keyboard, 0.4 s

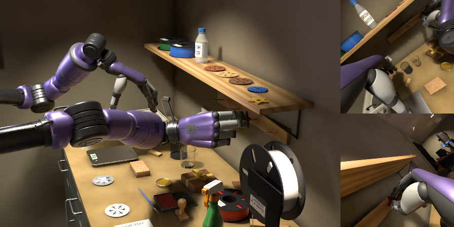R 273 574 1566, 93 8 35, 35 -39 -85, 11, tips 27 57 218, 42 92 220, 10 96 220, -17 76 98, -39 73 89. L -170 633 1858, 0 100 0, -94 0 -35, 168, tips 26 18 216, 37 -182 218, 7 -183 219, -22 -184 213, -49 -181 180. Camera 873, 0 33 94, 100 0 0

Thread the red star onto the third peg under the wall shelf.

R> d28 f2 w10 x11
